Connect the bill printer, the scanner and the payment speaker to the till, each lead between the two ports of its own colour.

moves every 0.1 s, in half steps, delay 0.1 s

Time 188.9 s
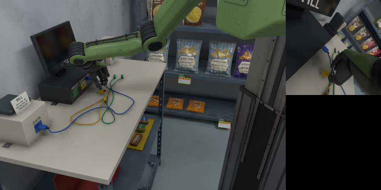C529 R452626494526597499523495597023t516529623i523567625m506567624r490540565e506563470

R500522500498502501500t500498500
R500516500498502501500
R500512500
R500506500
hold
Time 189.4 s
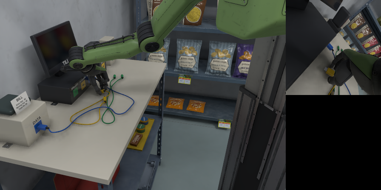C529 R451631494526597496524498597030t515524624i524569626m506569625r490541566e505563468

R500500500
hold
Rt500504500i500495500m500496500
Rt500505500i500494500m500495500
R498502501i500493500m500495500
Rt500504500i500494500m500495500
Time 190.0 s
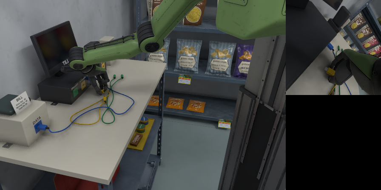C529 R451631494525597496524498597021t515528624i524564626m506565625r490541566e505563468

Rt500504500i500493500m500495500
Ri500493499m500495500
Rt500499500i500499499m500494500
R499500498500500500500t501507498i499495498m500497498
Rt502520494i498490497m499493496r500500497
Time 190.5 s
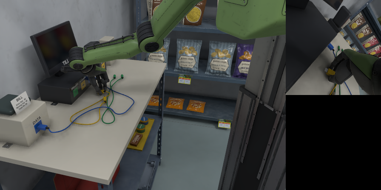C529 R451632494525597496524498597015t515528625i524559626m506559626r490541566e504563467

R502500499t503531488i497485495m499489494
R502500499t504532487i497484494m499487494r500500497
Ri497483493m499486493r500500497
hold
Rr500500497
